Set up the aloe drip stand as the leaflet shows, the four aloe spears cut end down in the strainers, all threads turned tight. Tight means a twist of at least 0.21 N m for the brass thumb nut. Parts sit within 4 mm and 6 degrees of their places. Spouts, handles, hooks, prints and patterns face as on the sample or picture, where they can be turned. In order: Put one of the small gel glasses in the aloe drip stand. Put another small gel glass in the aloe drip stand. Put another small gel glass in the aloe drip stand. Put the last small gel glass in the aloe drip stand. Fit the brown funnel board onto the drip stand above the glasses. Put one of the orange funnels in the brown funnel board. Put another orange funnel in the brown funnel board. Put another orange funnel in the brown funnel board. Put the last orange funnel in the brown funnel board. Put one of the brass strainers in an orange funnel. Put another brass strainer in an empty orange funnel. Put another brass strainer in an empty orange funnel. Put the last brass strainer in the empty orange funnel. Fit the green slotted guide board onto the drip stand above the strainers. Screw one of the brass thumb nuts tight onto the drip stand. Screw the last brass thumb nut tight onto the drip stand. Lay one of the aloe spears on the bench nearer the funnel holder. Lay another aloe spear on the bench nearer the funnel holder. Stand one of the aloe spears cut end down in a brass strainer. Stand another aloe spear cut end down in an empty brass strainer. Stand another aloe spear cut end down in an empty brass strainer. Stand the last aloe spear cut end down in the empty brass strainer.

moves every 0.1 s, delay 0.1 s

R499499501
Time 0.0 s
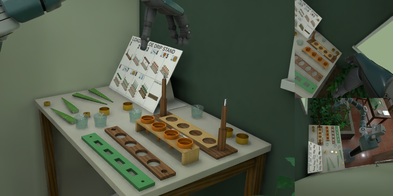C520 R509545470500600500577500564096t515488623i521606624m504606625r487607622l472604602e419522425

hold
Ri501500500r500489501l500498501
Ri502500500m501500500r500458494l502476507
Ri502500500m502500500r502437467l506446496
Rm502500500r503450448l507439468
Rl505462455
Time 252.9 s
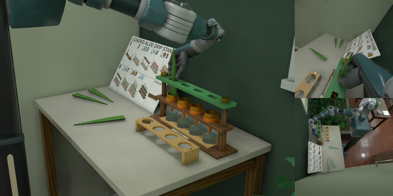C520 R526596573470594484447497585018t514524625i515571626m507543571r490541562l479540556e517535492

Rm500500502r500499503
Rm500500502
Rl500500501
R498498501r500500501
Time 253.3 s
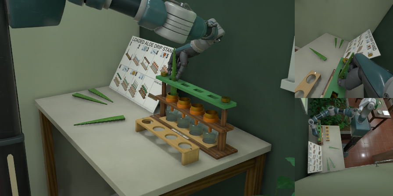C520 R526596572470594484447497585022t515521625i515573626m507543573r490540565l479539559e517535492

R498494501
R499488500
R499481500m500500501
R498473500
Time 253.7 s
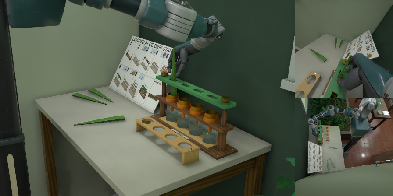C520 R526592572470594484447497585022t515521625i515573626m507543574r490540566l478539559e518534491

R494463501501500498500e507482491
R490458501502501496500e508479485
R480462500503502492500e506482477
R469474499505502488500e504486472
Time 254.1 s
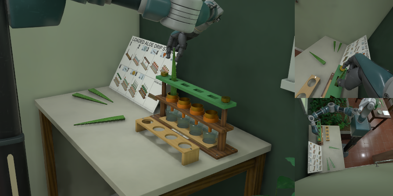C520 R524577573474596487448498585022t515521625i515573626m507543574r490540566l478539559e521527486

R462493499507503485500
R460512499507503485500
R459524499507503485500
R460531500507503484500
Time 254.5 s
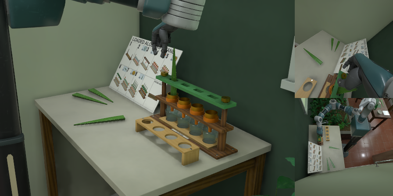C520 R511575572493600495451501587022t515521625i515573626m507543574r490540566l478539559e521523474

R460534500508503484500
R459536499508503484500
R459536499508503484500
R460535500508503483500
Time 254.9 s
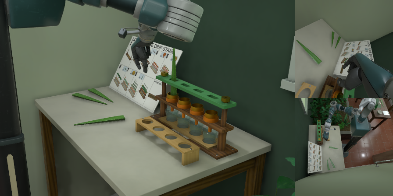C520 R492591572519598507456502590022t515521625i515573626m507543574r490540566l478539559e519530470

R461535500508503483500
R461536500508503483500
R461536500507503483500
R461536500507503483500
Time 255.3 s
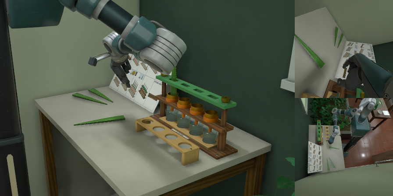C520 R476607572542589516460502592022t515521625i515573626m507543574r490540566l478539559e509551471

R462537500508503483500
R462537500508503483500
R463536500508503483500e454535504
R465535500507502484500e458528507
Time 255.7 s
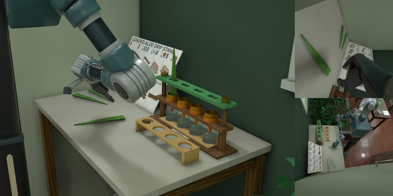C520 R460622573563574523466500594022t515521625i515573626m507543574r490540566l478539559e489571473

R473533500505501488500e467519506
R484530500503501492500e477512505
R493522500502501496500
R497515500
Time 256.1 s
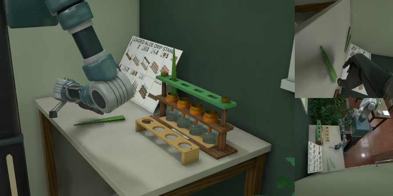C520 R451635573574562525468500595022t515521625i515573626m507543574r490540566l478539559e474581476

R499507501
hold
hold
hold
R499503501
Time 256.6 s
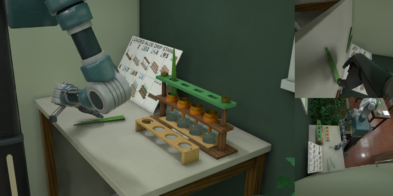C520 R451638573575562526468499595022t515521625i515573626m507543574r490540566l478539559e472582476

R499508502
R499512503
R499515502
R499513501
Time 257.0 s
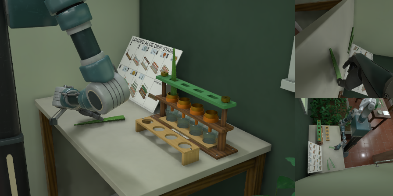C520 R451642573575562526468499595022t515521625i515573626m507543574r490540566l478539559e471582477

R499510501
hold
hold
R499500500t500501500
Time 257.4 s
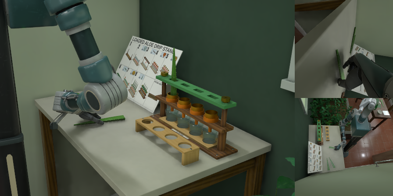C520 R451645573575562526468499595022t515521625i515573626m507543574r490540566l478539559e470583478

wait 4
R499501500
hold
hold
Rt501504500i500496500
R500501501t501506500i500494500
Ri500494500
Rt501506500i500493500
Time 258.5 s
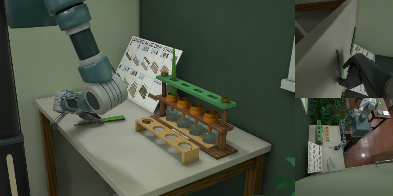C520 R451646573575562526468499595018t514524625i515571626m507543574r490540566l478539559e470583478

R499501500t501506500i501493500
Rt501506500i501492500
Rt501506499i501491499
Rt501504499i501493498
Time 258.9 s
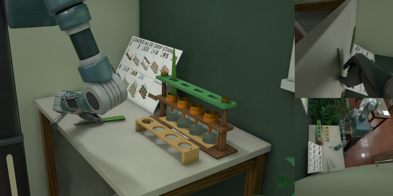C520 R451646573575561526468499595010t514529625i515566627m507543574r490540566l478539559e470583478

Rt502508497i502489496m500500497r500500498l501500498
Rt501510497i502488496r500500497
R499501500i502490497m500500497l501500497
R499496500t501508498i501492498m500500497r500500497
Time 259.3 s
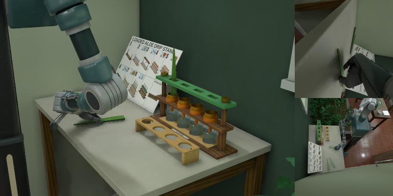C520 R451646573575561526468499595008t514530624i515563626m507543572r490540564l479539558e470583477

R499490500t501506498i501493498m500500497r500500497l500500498e506498500
R500481501t501505499i500495499m500500497r500500497l500500498
R499476501m500500497r500501498l500501498
R498474501m500500499l500501499
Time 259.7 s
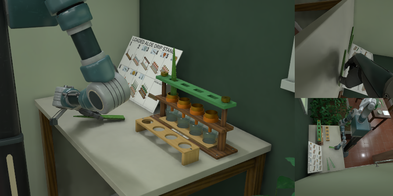C520 R451640573574562526468499595009t515529624i515563626m507544568r490540561l479539555e472582477

R499473501t500505499
R500471501r499500501l500500501e508496499
R500468501t500504499i501495499m499500501e510495500
R503460500499500501500r500500501e512493499
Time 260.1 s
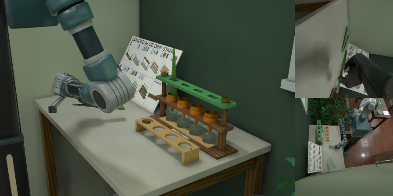C520 R451627573574562526468499595009t515529624i515564626m507544568r490541560l478540555e475581476

R508453499498500503500m500500501e516491498
R514450498497499505500m500500501r500500501l501500501e523487498
R521451498496499507500i500496499e528483499
R529454497495498510500e534476497
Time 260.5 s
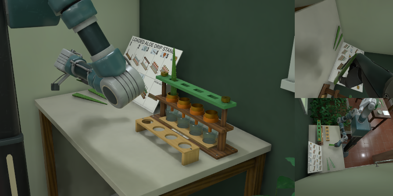C520 R456607572570567524467500594009t515529624i516563626m506543569r490541561l479540556e482577475

R534457496494498513500e539469493
R539463494492497514500
R542469493492497515500
R544474493492497517500
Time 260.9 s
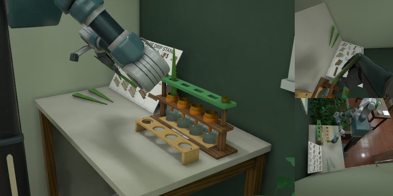C520 R472590570555581520463503593009t515529624i515563626m506543569r490541562l479540556e498563472

R544476494491497517500
R544477494491497517500
R544477494492497517500
R544477493492497517500
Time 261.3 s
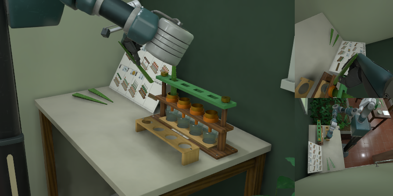C520 R489582567535593512458504591009t515529624i515563626m506543569r490541562l479540556e512543464

R544477493492497517500
R544477494492497517500m500500501
R544478494491497517500
R543478495491497517500
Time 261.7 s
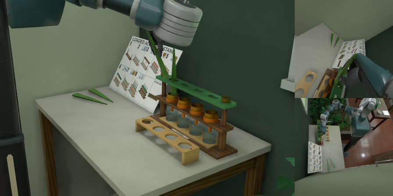C520 R511571563508600500452503588009t515529624i515563626m506543569r490541562l479540556e517530461

R543478495492497517500
R542485494492497517500
R540494494492497515500
R529510496494498511500
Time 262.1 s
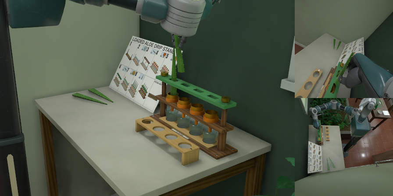C520 R530563559482598488448501585009t515529624i515563626m506543570r490541562l479540556e520525471

R517522497497499506500
R506523498498499502500
R500516499
R498508500
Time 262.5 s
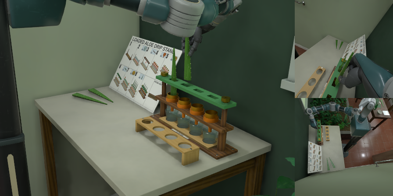C520 R536571558474595484446500584009t514529624i515563626m506543570r490541562l479540556e520527479

hold
hold
hold
hold
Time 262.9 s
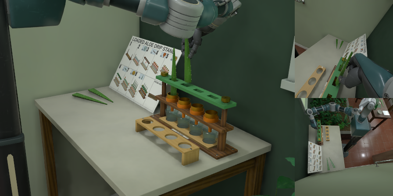C520 R536572558475595483446500584009t514529624i515563626m506543570r490541562l479540556e520528480

hold
hold
hold
R498499500500501501500
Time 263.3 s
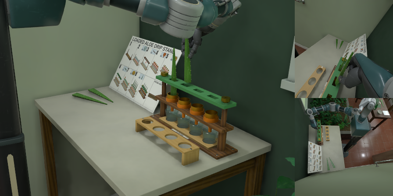C520 R536572558475595483446500584009t514529624i515563626m506543570r490541562l479540556e520528480

R498500499501501502500
R498501498501502502500
R499501498501502502500
R499500499501502502500
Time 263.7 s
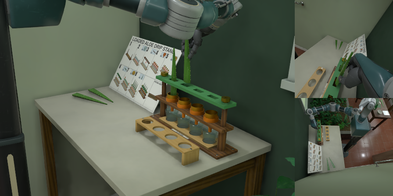C520 R536572558472595485447498585009t514529624i515563626m506543570r490541562l479540556e520529479

R498501499501502502500
R498504499500501502500
R498508499
R498512500500500500500
